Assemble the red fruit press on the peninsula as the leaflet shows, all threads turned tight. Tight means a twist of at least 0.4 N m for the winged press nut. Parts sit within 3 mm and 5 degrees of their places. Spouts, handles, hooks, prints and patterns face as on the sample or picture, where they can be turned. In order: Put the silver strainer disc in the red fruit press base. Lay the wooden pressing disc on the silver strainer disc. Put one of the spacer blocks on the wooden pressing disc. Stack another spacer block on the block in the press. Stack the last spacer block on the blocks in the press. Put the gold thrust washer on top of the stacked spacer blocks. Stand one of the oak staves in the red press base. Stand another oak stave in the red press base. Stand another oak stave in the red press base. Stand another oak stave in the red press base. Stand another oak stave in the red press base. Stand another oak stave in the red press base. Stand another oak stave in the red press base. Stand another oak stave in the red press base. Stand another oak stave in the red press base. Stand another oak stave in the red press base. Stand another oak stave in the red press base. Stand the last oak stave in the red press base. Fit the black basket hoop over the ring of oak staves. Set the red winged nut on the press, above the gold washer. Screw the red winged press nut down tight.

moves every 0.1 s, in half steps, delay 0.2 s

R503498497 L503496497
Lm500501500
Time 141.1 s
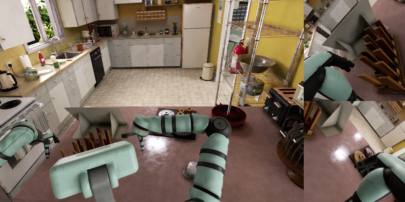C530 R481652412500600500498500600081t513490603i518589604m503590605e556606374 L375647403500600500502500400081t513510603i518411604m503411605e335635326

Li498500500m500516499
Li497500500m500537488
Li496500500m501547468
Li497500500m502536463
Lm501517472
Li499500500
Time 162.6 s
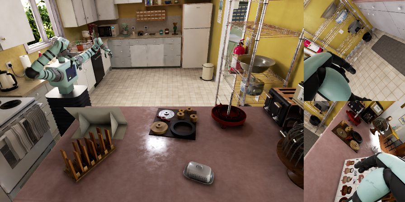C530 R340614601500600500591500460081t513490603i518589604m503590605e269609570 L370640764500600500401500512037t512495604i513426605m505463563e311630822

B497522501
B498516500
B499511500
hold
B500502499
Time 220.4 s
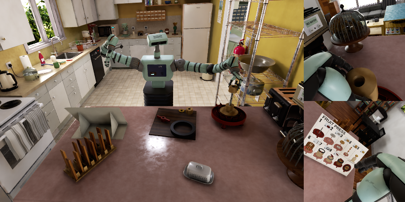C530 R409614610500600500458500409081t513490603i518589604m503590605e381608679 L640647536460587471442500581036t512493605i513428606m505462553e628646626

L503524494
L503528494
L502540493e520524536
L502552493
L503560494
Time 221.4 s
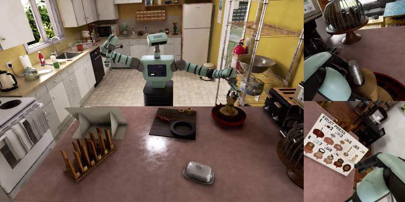C530 R410614610500600500458500409081t513490603i518589604m503590605e381609679 L640671536460587471442500581035t512493605i513428606m505462553e630660632

L503516494
hold
hold
L500502494t501486499i501514499
Lt500495500i500505500
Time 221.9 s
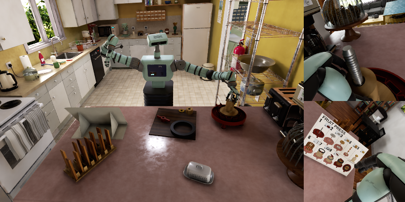C530 R409614610500600500458500409081t513490603i518589604m503590605e381609679 L640674536460587471442500581035t514493605i513428606m505462552e630662633

L502500493t500501500i500499500
Lt500501500i500499500
Lt500502500i500498500
Lt500502500i500498500
Lt500504500i500497500
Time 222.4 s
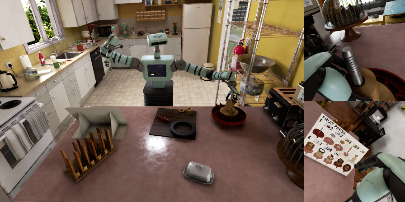C530 R409614610500600500458500409081t513490603i518589604m503590605e381609679 L640674536460587471442500581040t514496605i513425606m505462552e630661632

L503500494m500500501
L503484494500502500500m500501505
L502464493500506500500i500499500m500500506
L502438493500510500500t499501500i500499500m500500505
L502418493500512500500i500499500m500500505
L502410493500514500500m500501504
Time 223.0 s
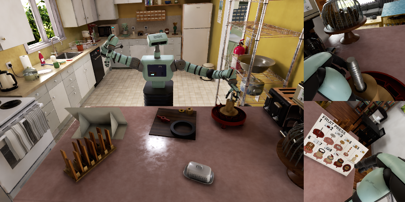C530 R410614610500600500458500409081t513490603i518589604m503590605e381609679 L640665536458587473445500584044t513499605i513423606m505463558e630657630

L496418496500516500500t500501500i500498500
L473468506500524500500
L450522520500530500500t500501500m500500501
L440554527500532500500
L434564530501532501500t500501500i500499500
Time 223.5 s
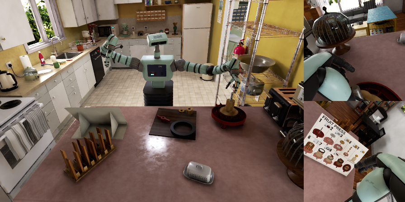C530 R409614610500600500458500409081t513490603i518589604m503590605e381609679 L634652539454587482463501593046t513501605i513420606m505464562e629651627

L431568530501534501500
L430568531501534501500t500501500e517554553
L430568531501534501500t500501500
L429568529501534501500t500501500i500499500
L427568531501534501500
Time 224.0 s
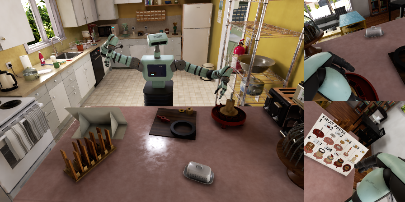C530 R409614610500600500458500409081t513490603i518589604m503590605e381608679 L615669549451587497494501600048t512502605i513419606m505464562e631665635

L429568532501534501500t500501500
L427564534501534501500
L423558535503534503500
L423550535503532503500e495540530
L424544534501530501500
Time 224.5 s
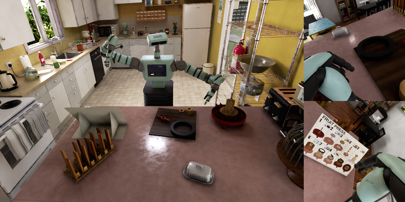C530 R409614610500600500458500409081t513490603i518589604m503590605e381608679 L594686559453587513526500597050t512503605i512418606m505464562e629676639

L439534525500524500500
L459524517501518501500
L479516507501510501500
hold
hold
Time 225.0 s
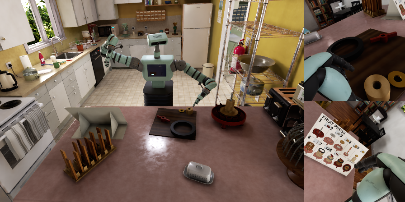C530 R409614610500600500458500409081t513490603i518589604m503590605e381608679 L580693567456587522544500590050t512503605i512418606m505464562e625683639

hold
hold
L492514494
L480530494t500495501i500504501m500500499
L472544494t500499500i500501500m500499500
L470550495t500496501i500504501
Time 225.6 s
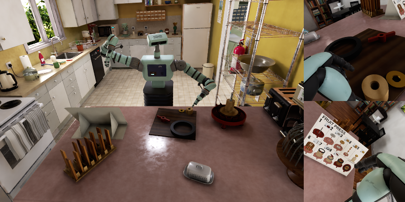C530 R409614610500600500458500409081t513490603i518589604m503590605e381608679 L578696566456587522544500590049t512503605i512419606m505464562e624685639

L475546497t500501499i500499499m500500501
L480540500t500499500i501500500
L483532502t500493501i500506501m500500498e499524531
L487528504t500498500i500502500m500500499
L494518500t500496500i500504500
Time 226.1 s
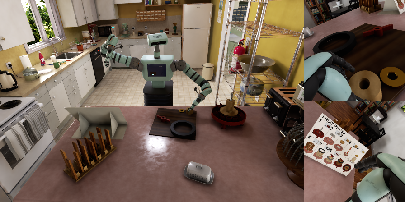C530 R409614610500600500458500409081t513490603i518589604m503590605e381608679 L571707567456587522544500590045t513500605i513422606m505463562e620692641

Lt500491500i500509500m500500498
Lt500502499i500498499m500500501
Lt500498500i500502500m500500501
Lt501493500i501507500m500500498
Lt500503499i500497499m500500501
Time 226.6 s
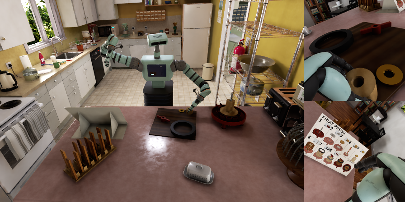C530 R409614610500600500458500409081t513490603i518589604m503590605e381608679 L571709567456587522544500590038t513495605i513426606m505463562e619693641

Lt500501500i500498500
Lt500493500i500506500m499500500
Lt501483499i501517499m500500497
Lt501481498i501519498m500500497
Lt501481498i501518498m500500497
Li501518498m500500497
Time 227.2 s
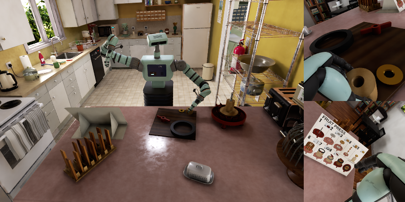C530 R409614610500600500458500409081t513490603i518589604m503590605e381608679 L571709567456587522544500590035t513493605i513428606m505463560e619693641

Lt501481498
Lm500500497
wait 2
L499484496m500500498
L499462496
L500438497
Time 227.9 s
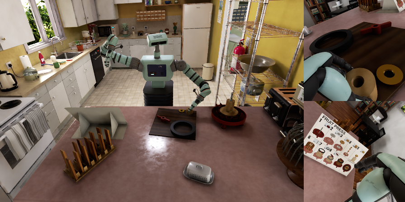C530 R409614610500600500458500409081t513490603i518589604m503590605e381608679 L571708567456587522544500590034t513493605i513429606m505463555e620692641

L502418496m500499499
L500406494e533446497
L499402496
L499402496
L500402494
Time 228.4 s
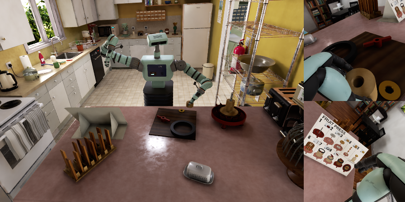C530 R409614610500600500458500409081t513490603i518589604m503590605e381608679 L571687567456587522544500590035t513493605i513429606m505462553e625679635

L500402494e524432496
L500402494e520434498
L500402494e517430498
L500402494
L500404494
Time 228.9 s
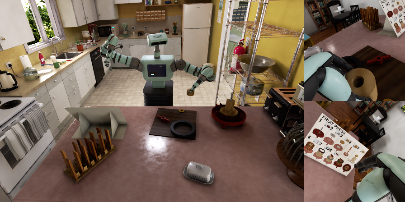C530 R409614610500600500458500409081t513490603i518589604m503590605e381608679 L571659567456587522544500590035t513493605i513429606m505462553e628660628

L500410494
L500428494
L500450494
L500476494
L500494494
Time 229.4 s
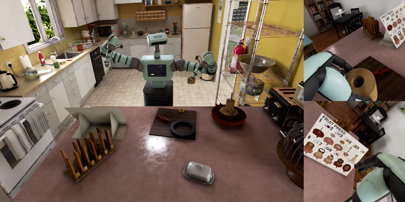C530 R409614610500600500458500409081t513490603i518589604m503590605e381608679 L571635567456587522544500590035t513493605i513429606m505462553e626644624

hold
hold
L502502493
L510502482499488501500
L538502456501464501500e530480546
L584504426501434501500e539452567
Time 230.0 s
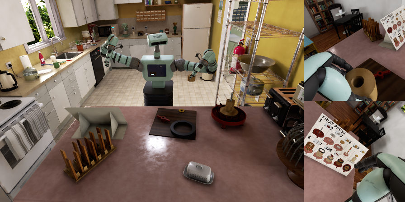C530 R409614610500600500458500409081t513490603i518589604m503590605e381608679 L571633567456587521543500590035t513493605i513429606m505462553e627644624

L634500408500408500500e543426589
L676492418499398499500e537412597
L697486442497402500500e529422594
L695478469496412498500e521432583
L664478490497428497500e514446570
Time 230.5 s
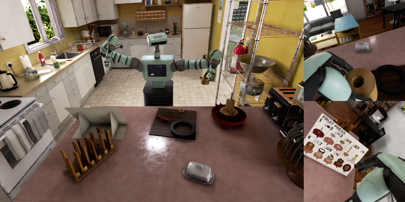C530 R409614610500600500458500409081t513490603i518589604m503590605e381608679 L604633548452587487472499596035t513493605i513429606m505462553e632630637

L603484498499456499500e510460554
L544494497t500481498e509474544
L510498496500494497500e510484540
Le509482538
hold
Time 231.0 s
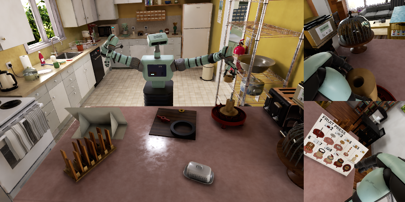C530 R410614610500600500458500409081t513490603i518589604m503590605e381608679 L634629547462586467434500575035t512493605i513429606m505462553e633626641

L503504492
L507518482
L513536471
L519552459
L524558452
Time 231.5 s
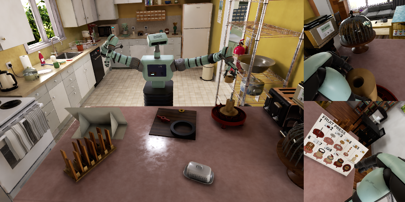C530 R409614610500600500458500409081t513490603i518589604m503590605e381608679 L635632545463587467434500575035t512493605i513429606m505462553e633627639

L522548457
L518532466
L509514480
hold
hold
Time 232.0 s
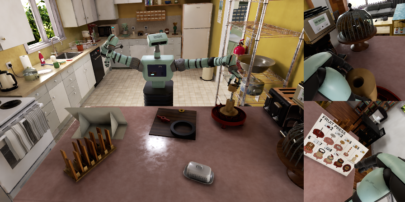C530 R410614610500600500458500409081t513490603i518589604m503590605e381609679 L640644536463587467434500575035t512493605i513429606m505462553e631632633

hold
hold
L502512493
L502522493501500501500
L502524493
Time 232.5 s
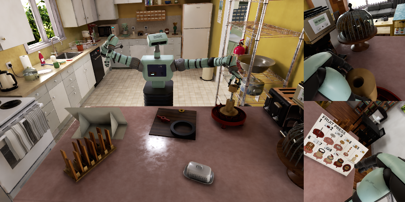C530 R409614610500600500458500409081t513490603i518589604m503590605e381608679 L640644536463587467434500575035t512493605i513429606m505462553e631632633

L502524493
L500522494
L502524496
L502532496
L503542494
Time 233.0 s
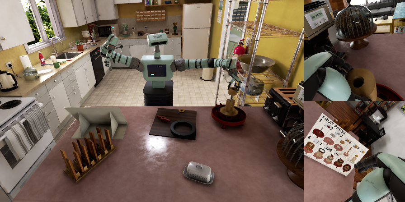C530 R410614610500600500458500409081t513490603i518589604m503590605e381608679 L640651536462587467434499575035t512493605i513429606m505462553e632634634

L503546494
L500546494
L500538494
L502526496
L502514496
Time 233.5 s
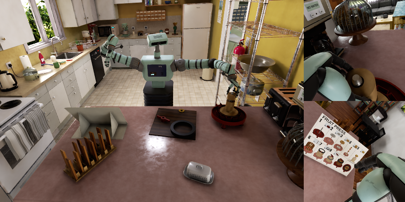C530 R410614610500600500458500409081t513490603i518589604m503590605e381609679 L640662536462587468434499575035t512493605i513429606m505462553e633636636

hold
hold
L502500493t501490500i501509500
Lt501500500i500501500
Lt500501500i500499500
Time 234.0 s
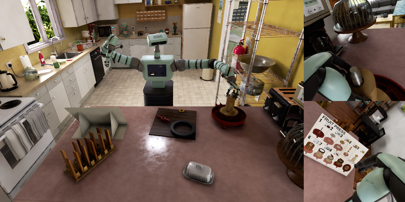C530 R409614610500600500458500409081t513490603i518589604m503590605e381608679 L640664536462587468434499575035t512493605i513428606m505462553e633637637

L500500494t500501500i500498500
Lt500502500i500498500
Lt500502500i500498500
L502498493t500503500i500497500
L502482493t500503500m500500501
L497466494501502499500i500498500m500501505
L479464492501508499500t501502500i500498500m500502506
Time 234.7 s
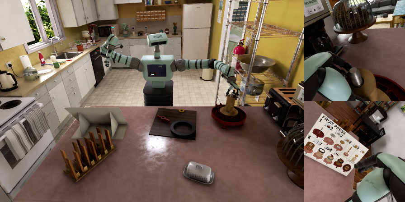C530 R410614610500600500458500409081t513490603i518589604m503590605e381608679 L640663536462587468434499575041t512497605i513424606m505462553e633636636

L458472491500516497500m500501508
L435500490502524496500
L418530490503528494500
L418546498504532493500
L423552512504534493500
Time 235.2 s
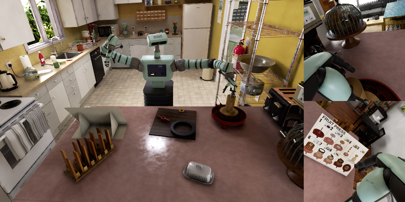C530 R409614610500600500458500409081t513490603i518589604m503590605e381608679 L628658535461588474445500584044t513500605i513422606m505464562e632636634

L430554528503534494500t500497500i500503500
L437554541502532496500t500500499i500500499
L447554548502532496500t500495500i500505500
L454552550503530494500t500501500i500499500
L464542540503524497500
